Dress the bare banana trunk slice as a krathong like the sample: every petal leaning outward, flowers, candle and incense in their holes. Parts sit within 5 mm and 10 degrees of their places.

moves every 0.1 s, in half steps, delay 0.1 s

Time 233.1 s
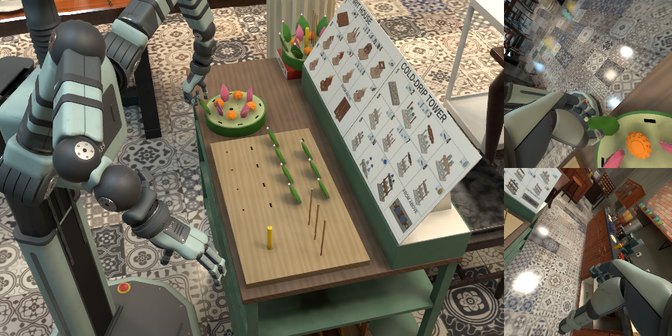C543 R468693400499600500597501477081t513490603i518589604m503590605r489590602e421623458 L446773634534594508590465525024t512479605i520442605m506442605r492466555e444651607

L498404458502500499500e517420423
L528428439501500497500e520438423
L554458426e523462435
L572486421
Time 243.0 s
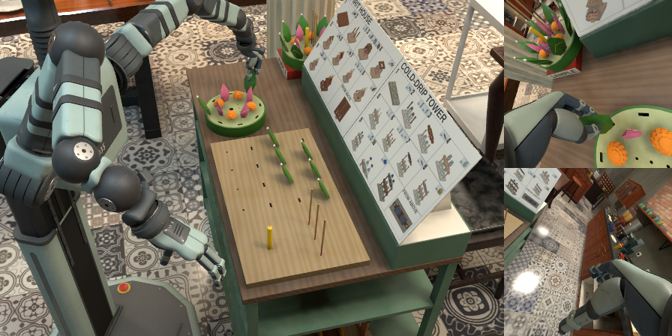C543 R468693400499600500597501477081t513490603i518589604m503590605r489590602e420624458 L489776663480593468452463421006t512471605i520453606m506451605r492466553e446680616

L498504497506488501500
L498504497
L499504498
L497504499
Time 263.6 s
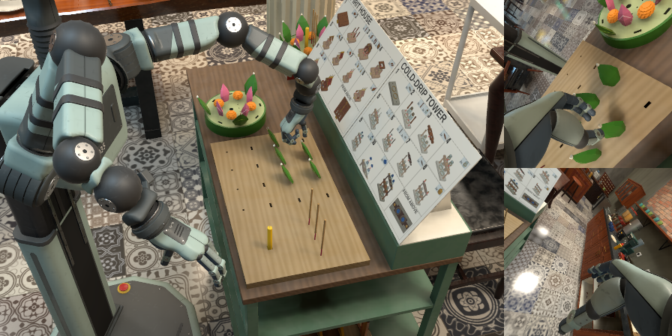C543 R468694400499600500597501477081t513490603i518589604m503590605r489590602e421623459 L526774581540591510589459520024t513479605i520443605m506442606r492466555e478683580

hold
hold
hold
L496498498
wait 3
L503512501
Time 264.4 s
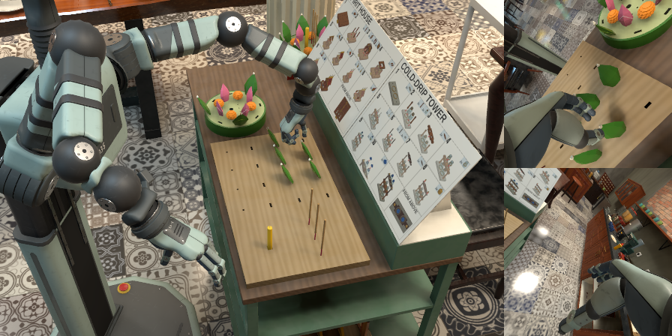C543 R468693400499600500597501477081t513490603i518589604m503590605r489590602e421623459 L526774581540591510589459520024t513479605i520443605m506442606r492466555e477683580

L511528502
L517542503
L519548504t500498500i500501500m500503500
L516544501t500497499m500502499
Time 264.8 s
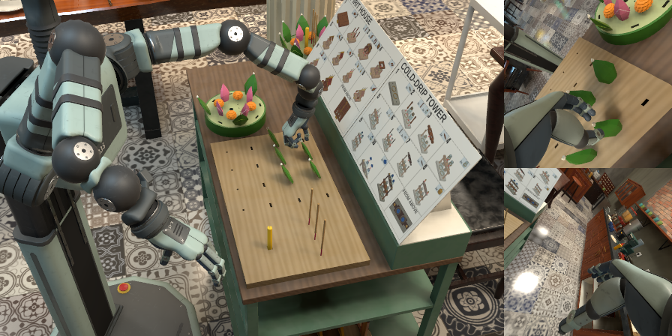C543 R468694400499600500597501477081t513490603i518589604m503590605r489590602e421623459 L529781581540591509589459520024t513479605i520443605m506442606r492466555e480692573

L511532502t500496499r500500499
L504514502t500499500i500502500m500501500r500500501
Lt500499500i500501500m500502500r500500499
Lr500500499
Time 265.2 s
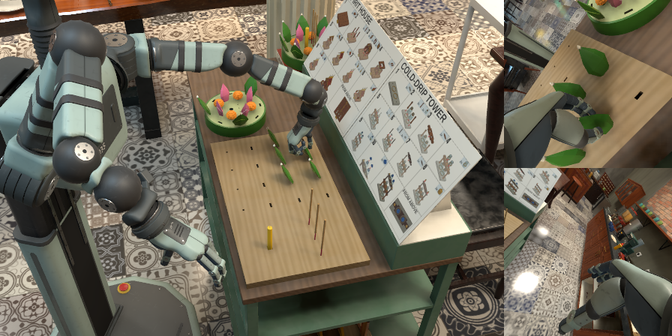C543 R468694400499600500597501477081t513490603i518589604m503590605r489590602e421623459 L532787582540591509589459520019t513476604i520444605m506444605r492466555e480698568

Lt500500501i500501500r500500501
L496498498t500497500i500504500m500504500r500500501
Lt500496500m500505500
Lt500495500i500505500
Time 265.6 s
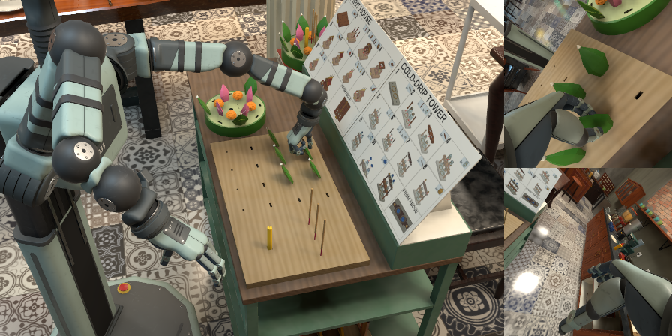C543 R468694400499600500597501477081t513490603i518589604m503590605r489590602e421623459 L531787582540591509589458520013t513474604i520447605m506449605r492466556e480698568

Lt500496500i500505500m500505500
Lt500496500i500505500m500505500
Lt499500500i500505500m500501500
Lt500498499i500501499m499501499
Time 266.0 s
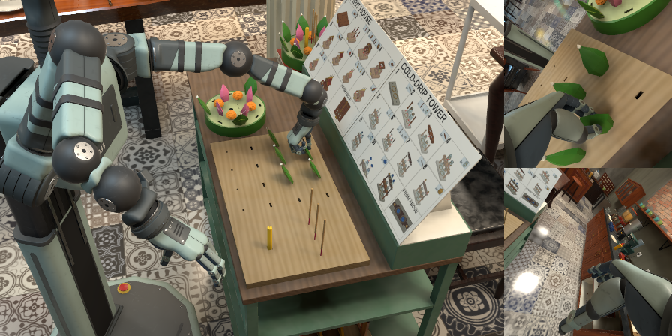C543 R468693400499600500597501477081t513490603i518589604m503590605r489590602e421623459 L531787582540591509589458520007t513472605i520452606m506452606r492466556e480698568

L496496501t500495498m499501499r500500499
L496482501i500500499m500502499r500500498
L494466502i500501500
L490452514500506500500i500502500r500500498
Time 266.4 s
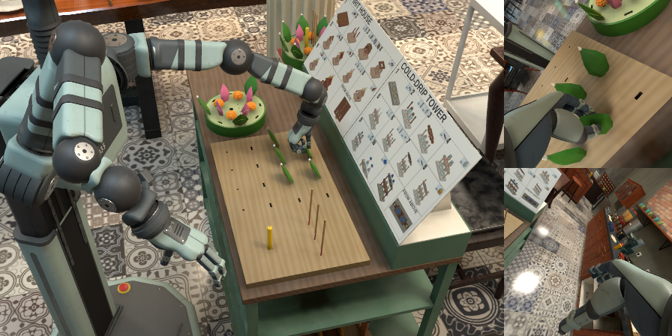C543 R468694400499600500597501477081t513490603i518589604m503590605r489590602e421623459 L531784582541591510589458520007t513471604i520451605m506452605r492466554e480695570

L482448534498516501500
L477454565500526500500
L475466590500534500500
L476472602501538502500
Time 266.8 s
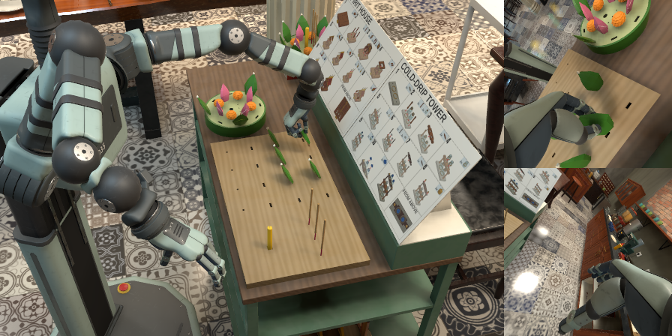C543 R468694400499600501597501477081t513490603i518589604m503590605r489590602e421623459 L528776591541591504591459508007t513471604i520452605m506452605r492466553e479687577

L476474602501538502500
L476474599501538502500
L473474599500538500500
L468474595500540500500
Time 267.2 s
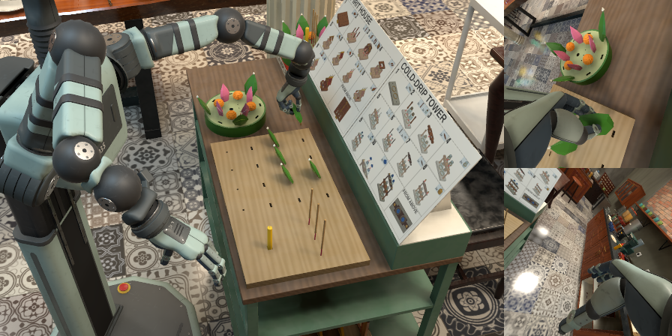C543 R468693400499600500597501477081t513490603i518589604m503590605r489590602e421623459 L524771613539592492590460482006t513471604i520452605m506452605r492466553e475683585

L462476592501540502500
L457476586501538502500
L452474582500538500500
L446474576502540499500
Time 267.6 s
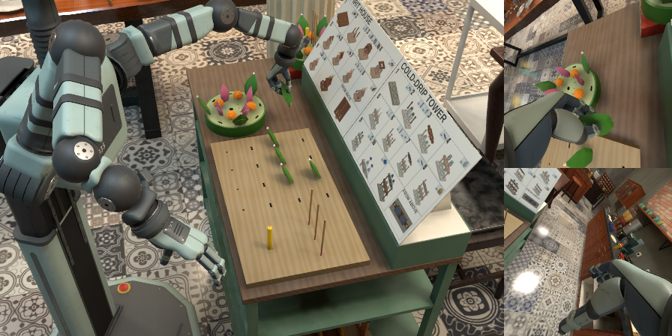C543 R468693400499600500597501477081t513490603i518589604m503590605r489590602e421623459 L514765634534592480580461455006t513471604i520452605m506452605r492466553e469678595

L438474572503540501500
L432474567503538501500
L428474565502538499500
L422476559500538500500
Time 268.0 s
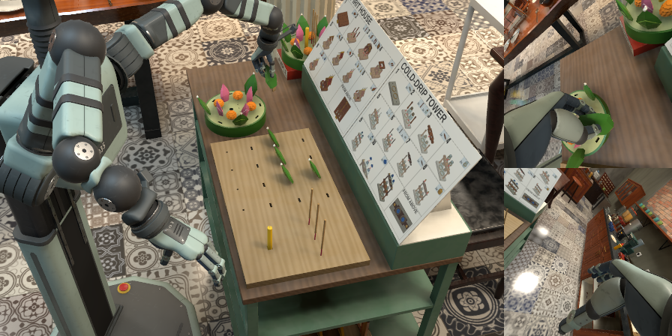C543 R468693400499600500597501477081t513490603i518589604m503590605r489590602e421623459 L503761647528592474566461436006t513471604i520452605m506452605r492466553e462672603

L417478555501538502500
L413486553501540502500
L410498550503540501500
L411522544503538501500
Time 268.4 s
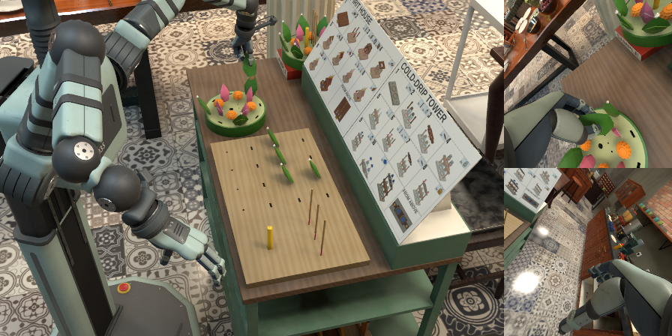C543 R468693400499600500597501477081t513490603i518589604m503590605r489590602e421623458 L483758660518593467543462418006t513471604i520452605m506452605r492466553e443665614

L420544536501538502500e465504519
L439562525501532502500e494518509
L461566515500524500500e505532507
L482558505500514500500
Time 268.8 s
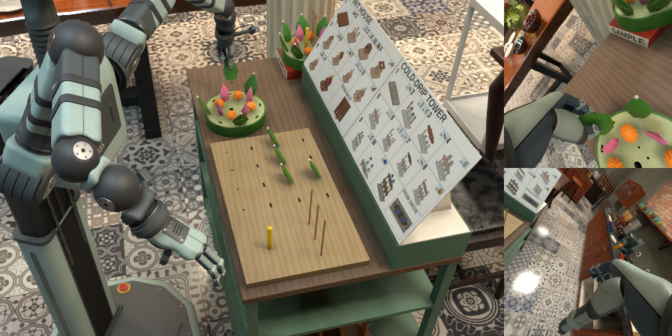C543 R467693400499600500597501477081t513490603i518589604m503590605r489590602e421623458 L470768666509593464525463411006t513471604i520452605m506452605r492466553e439666617

L494540502
L496520501502500499500
hold
hold
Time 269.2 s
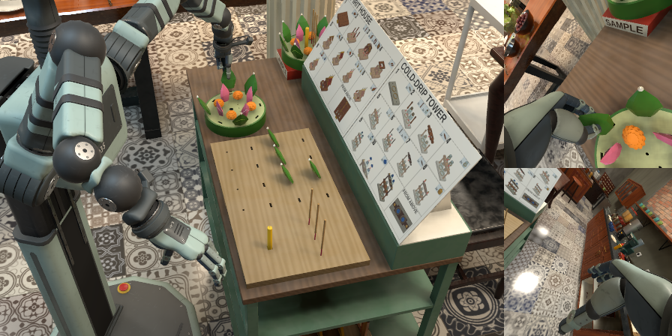C543 R468693400499600500597501477081t513490603i518589604m503590605r489590602e421623458 L469776666508593464521463410006t513471604i520452605m506452605r492466553e440673619

hold
hold
hold
L499498498
L501498497
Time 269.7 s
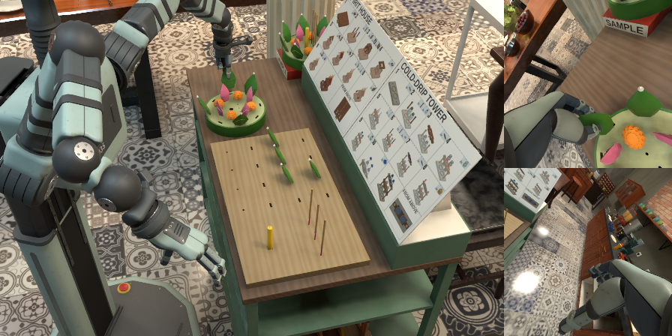C543 R468693400499600500597501477081t513490603i518589604m503590605r489590602e421623458 L469776666508593464521463410006t513471604i520452605m506452605r492466553e440673619

hold
hold
hold
L496500498506500498500
L495504496513500498500
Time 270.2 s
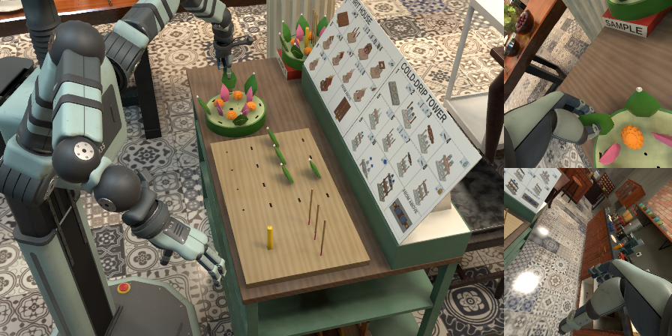C543 R468693400499600500597501477081t513490603i518589604m503590605r489590602e421623458 L469776666508593464521463409006t513471604i520452605m506452605r492466553e440672619

L497504495510500498500
L498504497
L497504499
L497506499
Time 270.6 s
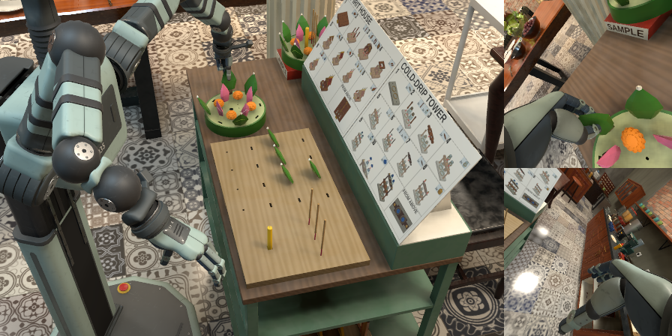C543 R468694400499600500597501477081t513490603i518589604m503590605r489590602e421623458 L469778666509595470521468407006t513471604i520452605m506452605r492466553e440672619

L497504499
L496502498
hold
hold
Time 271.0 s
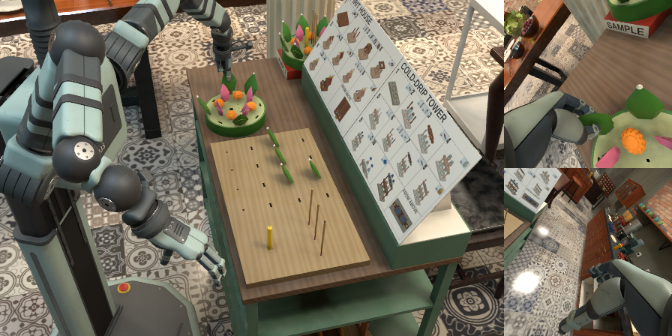C543 R468693400499600500597501477081t513490603i518589604m503590605r489590602e421623458 L469779666509595469521468408006t513471604i520452605m506452605r492466553e440673619

hold
hold
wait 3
L496502498
L496506498
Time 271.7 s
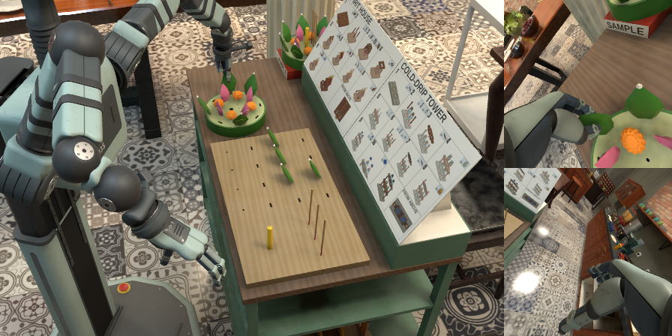C543 R468693400499600500597501477081t513490603i518589604m503590605r489590602e421623458 L469779666509595469521468408006t513471604i520452605m506452605r492466553e440674619

L497508499
L497508499
L497508499
L499506498
